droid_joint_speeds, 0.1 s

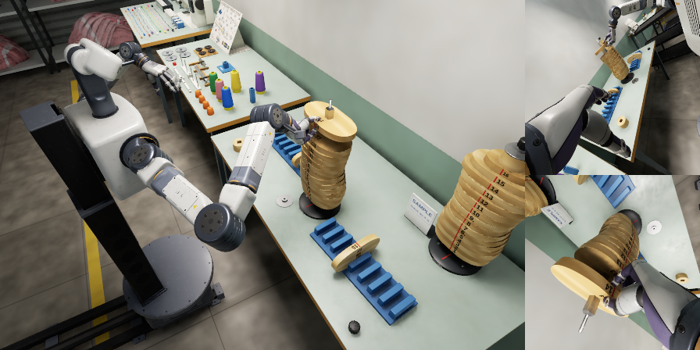R joints 115 91 -90 118 78 -66 -150, 543 -447 411, 100 2 -2, -3 1 -100, 7, tips 16 32 124, 16 63 125, 7 45 63, -10 43 56, -22 41 51. L joints 7 68 26 130 121 -78 -25, 355 251 334, 12 -32 -94, -32 88 -34, 96, tips 15 12 123, 21 -106 124, 4 -106 125, -13 -107 122, -28 -104 102. Torso joints 592. Base. Camera -110 -998 998, 44 58 -69, 76 -65 -6

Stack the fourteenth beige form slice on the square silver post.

[-0.13, 0.07, -0.08, 0.05, -0.11, 0.19, 0.02, 1.00, 0.000, 0.000, 0.000, 0.000, 0.000, 0.000, 0.000, 0.000, 0.000, 0.000, 0.000, 0.000, 0.000, 0.000, 0.000, 0.00, 0.00, -0.01, 0.00, 0.00, 0.00, 0.00, 0.00, 0.000, 0.000, 0.000, 0.000, 0.000, 0.000, 0.000, 0.000, 0.000, 0.000, 0.000, 0.000, 0.000, 0.000, 0.000, 0.000, 0.000, 0.000, 0.00]
